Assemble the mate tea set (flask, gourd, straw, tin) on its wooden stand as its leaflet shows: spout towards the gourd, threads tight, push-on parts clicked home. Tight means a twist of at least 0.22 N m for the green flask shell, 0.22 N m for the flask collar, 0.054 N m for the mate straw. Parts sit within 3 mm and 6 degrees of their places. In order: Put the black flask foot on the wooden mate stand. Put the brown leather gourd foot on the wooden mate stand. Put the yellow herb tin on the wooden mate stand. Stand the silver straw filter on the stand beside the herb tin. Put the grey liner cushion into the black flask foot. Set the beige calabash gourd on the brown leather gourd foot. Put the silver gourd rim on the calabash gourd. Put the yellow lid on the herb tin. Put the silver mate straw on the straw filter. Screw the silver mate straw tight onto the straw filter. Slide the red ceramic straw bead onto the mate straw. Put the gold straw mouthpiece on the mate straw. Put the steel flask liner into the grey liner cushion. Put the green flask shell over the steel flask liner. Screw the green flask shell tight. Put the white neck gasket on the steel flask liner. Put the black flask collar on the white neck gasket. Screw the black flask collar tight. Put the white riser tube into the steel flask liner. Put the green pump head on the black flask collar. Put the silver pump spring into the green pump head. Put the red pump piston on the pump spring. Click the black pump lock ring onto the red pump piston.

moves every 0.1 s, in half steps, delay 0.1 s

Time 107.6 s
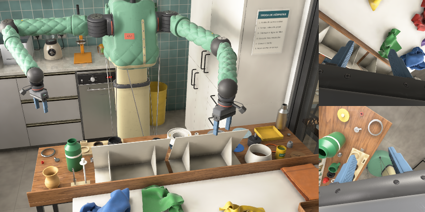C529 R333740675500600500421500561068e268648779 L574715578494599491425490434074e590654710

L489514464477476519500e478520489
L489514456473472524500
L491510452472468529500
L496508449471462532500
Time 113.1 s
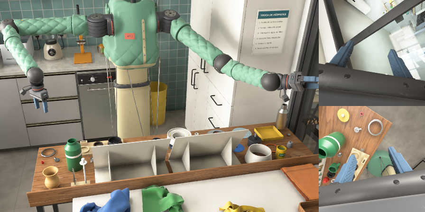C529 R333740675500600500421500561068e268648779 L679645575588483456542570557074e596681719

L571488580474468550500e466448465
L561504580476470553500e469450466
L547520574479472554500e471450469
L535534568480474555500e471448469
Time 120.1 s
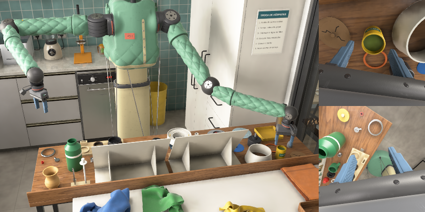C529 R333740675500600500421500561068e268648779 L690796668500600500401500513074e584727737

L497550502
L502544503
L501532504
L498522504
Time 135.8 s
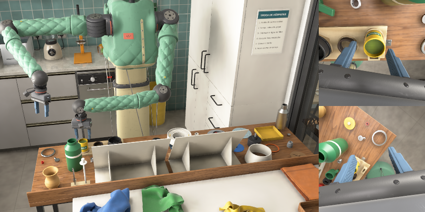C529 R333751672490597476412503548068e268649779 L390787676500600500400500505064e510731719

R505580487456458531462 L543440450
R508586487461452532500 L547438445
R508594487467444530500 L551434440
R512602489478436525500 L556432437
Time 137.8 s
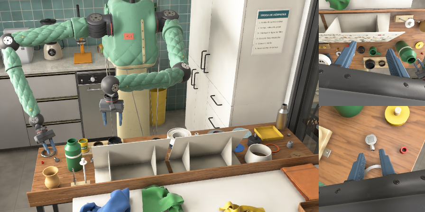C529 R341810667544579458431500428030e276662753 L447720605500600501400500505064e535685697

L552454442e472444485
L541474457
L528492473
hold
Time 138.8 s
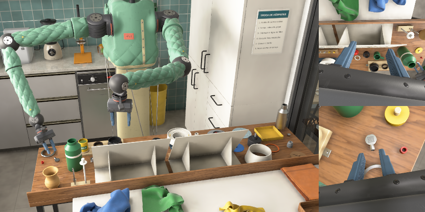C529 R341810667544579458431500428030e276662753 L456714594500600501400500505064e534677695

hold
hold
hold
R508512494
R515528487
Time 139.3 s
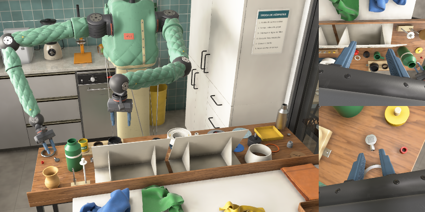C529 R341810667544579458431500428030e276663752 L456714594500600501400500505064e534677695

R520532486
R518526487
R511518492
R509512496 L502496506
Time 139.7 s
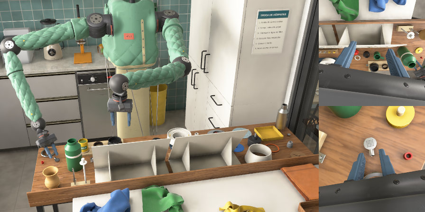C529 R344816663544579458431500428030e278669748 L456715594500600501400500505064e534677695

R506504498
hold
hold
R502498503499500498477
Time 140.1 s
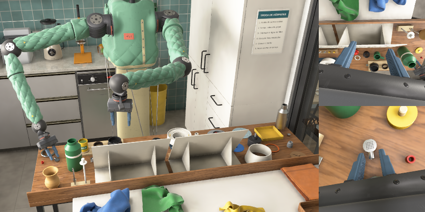C529 R345818663544579458431500428030e279670747 L456714595500600500400500505064e534678695

R502498503
R501498504500500500500
hold
hold
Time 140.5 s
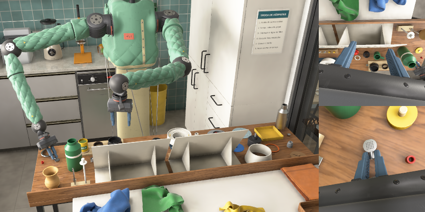C529 R345818662545579458431500428012e279670748 L456714595500600501400500505064e534677695

hold
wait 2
R505482507493492507500
R507466510488482514500
R507460510487478516500
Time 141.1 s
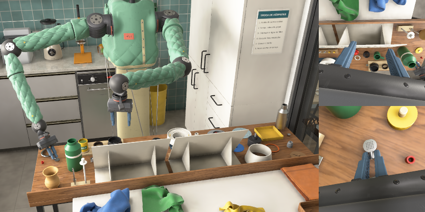C529 R345816663544579457434496425012e278668749 L456715594500600501400500505064e534678695

R511462509485476518500
R516464513485474520500
R518468519484472523500
R520468518483470524500
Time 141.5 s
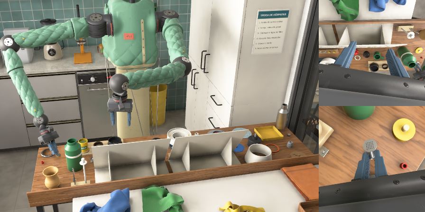C529 R348808665541580456450479416012e277661748 L457714595500600501400500505064e534677695

R524466520481466525500e501486494
R532460529477456533500e498492504
R542454539473446541500e495492511
R547452543472440547500e494498516
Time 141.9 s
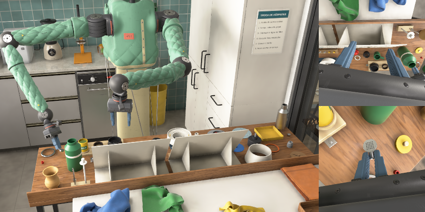C529 R353801670535582454483458411012e275658753 L456715594500600501400500505064e534677695

R554450545471434549500e496504515
R554456550472432551500e498508511
R555458547474434550500e501508502
R556462549477434550500
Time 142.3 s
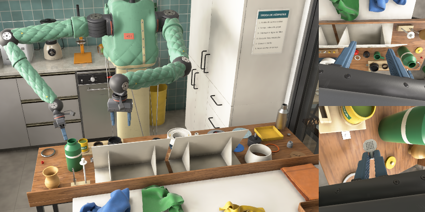C529 R364791680527583452542445428012e273658758 L457714595500600500400500505064e534677695

R559468549478432552500
R559482549479434554500
R560496551482432554500
R550524543483432553500
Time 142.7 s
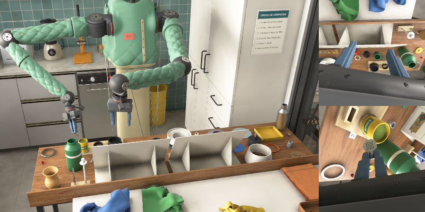C529 R376786690518585450588463470012e276661752 L456714595500600501400500505064e534677695

R536550534487434551500
R521558520489446544500
R510550510493462532500e530540452
R502530506497480517500e513526481
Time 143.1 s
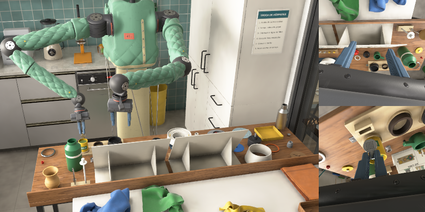C529 R383797695511585448599495514012e283669739 L456715594500600501400500505064e534677695

hold
hold
R502496503
hold
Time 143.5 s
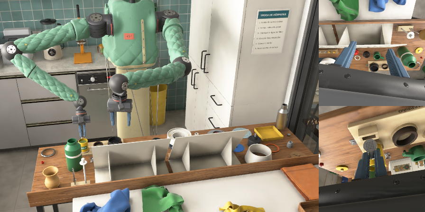C529 R383799696510585449598500519012e283670738 L456714595500600500400500505064e534677695

hold
hold
R500498500
R501498502
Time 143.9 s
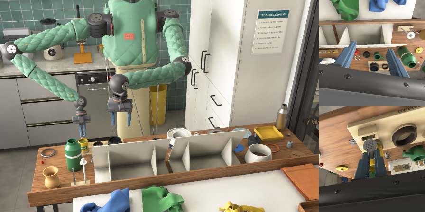C529 R383800695510585449598500519012e283670738 L456715594500600501400500505064e534677695

hold
hold
hold
R501500502498500501500
R501504502
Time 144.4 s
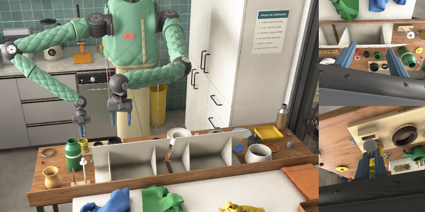C529 R383800695510585449598500519012e283671738 L456714595500600500400500505064e534677695

R501506502498498501500e505512497
R501506502e501512502
R502506503e503514500
hold
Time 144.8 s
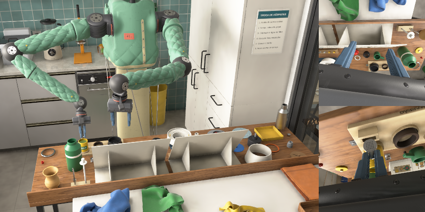C529 R383802695510585448598501520012e283673739 L456714594500600501400500505064e534677695

R501500502
R502498499
hold
R503498498
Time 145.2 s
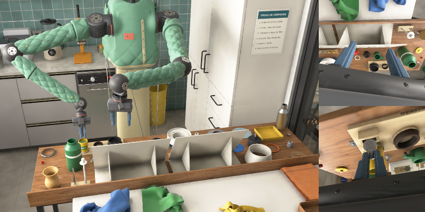C529 R383802695510585448598501520012e283673739 L456714595500600501400500505064e534677695

R503498500497500500500
R502498503493500497500
R502498506488500496500
R500500507483500497500
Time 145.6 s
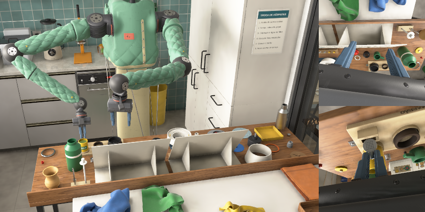C529 R383802695511583445598500520012e283674739 L456714594500600501400500505064e534677695

R499500508481500497500
R499502508481500497500
R500502510483500497500
R501502509484500499500
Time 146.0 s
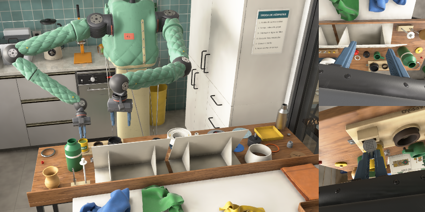C529 R383803696513574435598500520012e283677741 L456714595500600501400500505064e534677695

R500504507486500498500
R499506506489500498500
R500506507492500499500
R502506506492500499500
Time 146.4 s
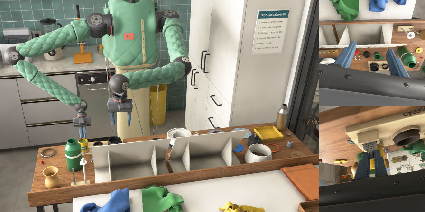C529 R382804697514568428598500520012e284680741 L456714595500600501400500505064e534677695

R502506506494500499500
R501508504
R501508502
R501508502
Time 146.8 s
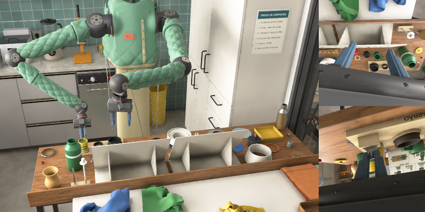C529 R382807697515565426598500520012e285683740 L456714595500600501400500505064e534677695

R502504503
hold
hold
R500500503500500500512
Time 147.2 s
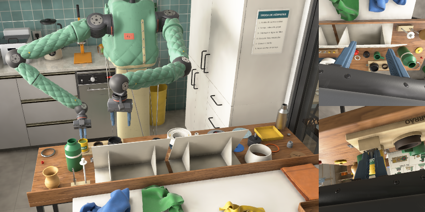C529 R382808697515565425598500520012e285683740 L456714595500600501400500505064e534677695

hold
hold
hold
R502496503
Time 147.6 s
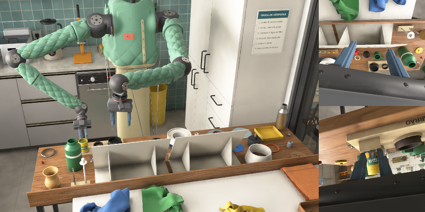C529 R382808697515565426598500520024e285683740 L456714594500600501400500505064e534677695

hold
hold
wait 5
R502468503503500500500
R511440502506500501500
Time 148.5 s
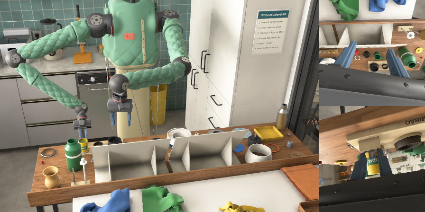C529 R382806697515566426598500520024e284682741 L456715594500600501400500505064e534677695

R540438499510500500500e501476487
R573450496516502501540
R598470490520502501540
R608486488521502502540
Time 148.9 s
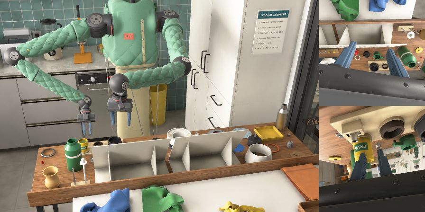C529 R395796696514573433598499519039e287681734 L457714595500600500400500505064e534678695

R614496489521504502527e573538402
R615500490523504501500
R614504491524504503500
R610506494522502504500
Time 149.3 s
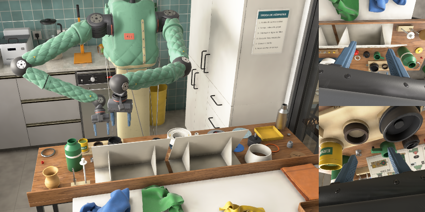C529 R420796693511584446599497515066e304690715 L456715594500600501400500505064e534677695

R611504491521502502500
R611504491521504502500e602524419
R612504490521504502500e606520421
R611506491521504502500
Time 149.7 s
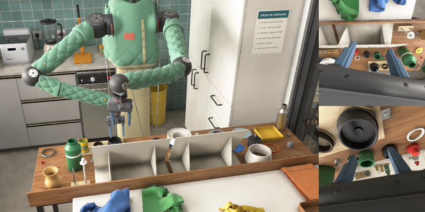C529 R444798691508591460599497513066e326696698 L456714595500600500400500505064e534677695

R611506491522504504500
R611504491522504504500
R612506493521504502500
R612508493521502502500
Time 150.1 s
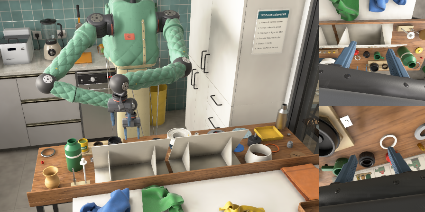C529 R467800688504597475600498509066e349701686 L457715594500600501400500505064e534677695

R611510491521502502500
R609514492521504502500
R603526494522504504500e608524480
R595534492519504503500e603526487
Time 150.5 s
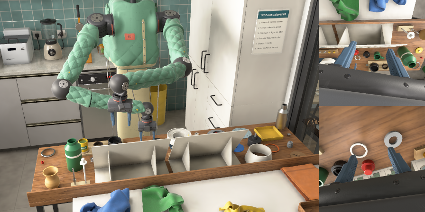C529 R490804686501600491600499507066e372706681 L457714595500600501400500505064e534677695

R568540496516502501500
R537538501511502502500
R513520501
R502504503
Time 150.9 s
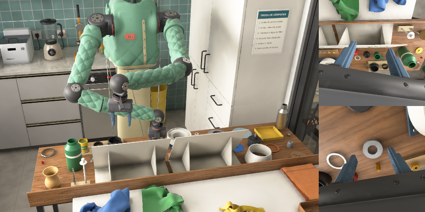C529 R500812685499600500600501505066e383711681 L457715594500600501400500505064e533677695

hold
hold
R503518500500500500500
R504536499
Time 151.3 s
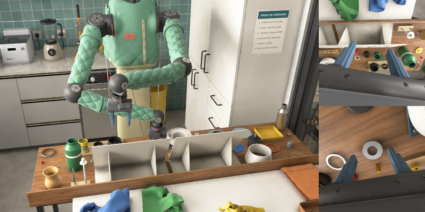C529 R500813685500600500600500505066e383712681 L456714595500600500400500505064e534677695

R504536502
R501524502
R500510503
hold
